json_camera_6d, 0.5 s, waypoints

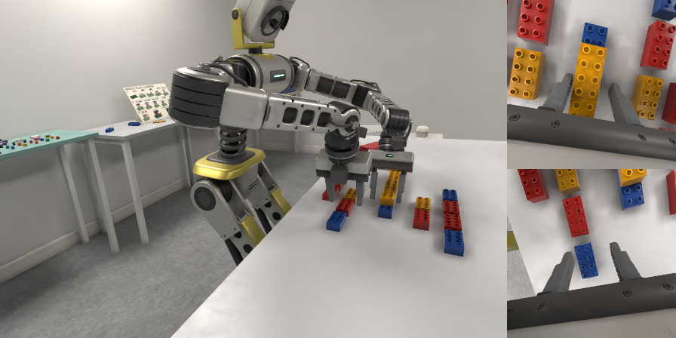R 218 68 727, 22 80 55, 87 10 -49, 54. L 352 74 822, -15 99 -6, -86 -10 49, 54. Base. Camera 373, -7 -95 -31
{"right": {"position": [0.218, 0.068, 0.727], "rotation": [0.446, -0.589, 0.674, 0.867, 0.097, -0.490], "gripper": 0.054}, "left": {"position": [0.352, 0.074, 0.822], "rotation": [-0.480, -0.128, -0.868, -0.864, -0.102, 0.493], "gripper": 0.054}, "base": [0.000, 0.000, 0.000]}

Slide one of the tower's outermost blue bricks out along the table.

{"right": {"position": [0.310, 0.072, 0.758], "rotation": [0.432, -0.673, 0.601, 0.859, 0.104, -0.501], "gripper": 0.054}, "left": {"position": [0.352, 0.074, 0.821], "rotation": [-0.481, -0.121, -0.868, -0.865, -0.098, 0.492], "gripper": 0.000}, "base": [0.000, 0.000, 0.000]}
